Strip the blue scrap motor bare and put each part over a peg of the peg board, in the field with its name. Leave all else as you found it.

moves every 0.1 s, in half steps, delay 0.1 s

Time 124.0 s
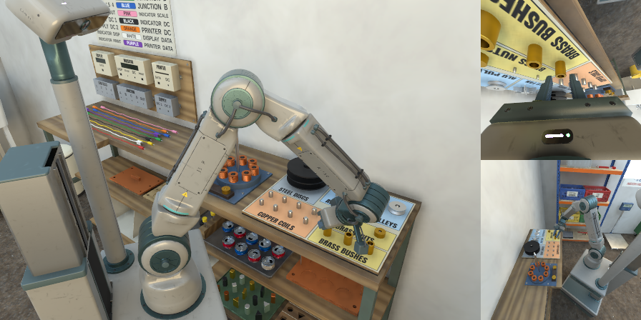C530 R553654437483577562404500474034e496555409

R462470559496506498500
R449484580495508497500
R445490589494508499500
R441492592494508499500
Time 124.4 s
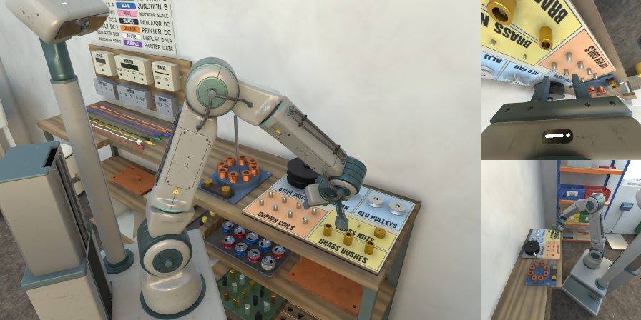C530 R542648453488579560402500479045e481548410

R441492592494510499500
R441492592494510499500
R441492592496508500500
R441492592496508500500
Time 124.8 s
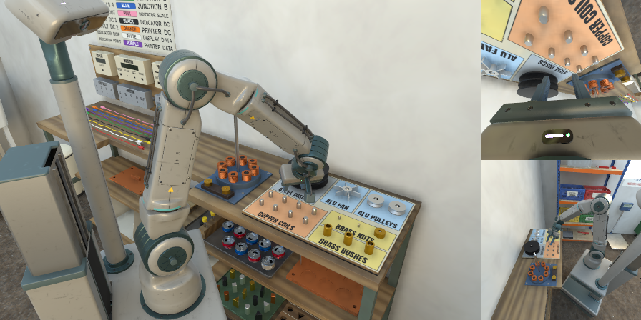C530 R532646470492582557401500485045e472546411

R441492592494510499500
R441492592494510499500
R442492590494508499500
R442492590494508499500
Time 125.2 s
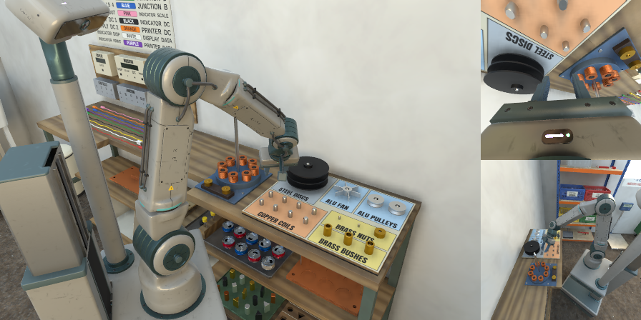C530 R519645490496584554400500492045e466545413

R442494590496510500500
R448504583496508500500
R455516569496506500500
R472526544
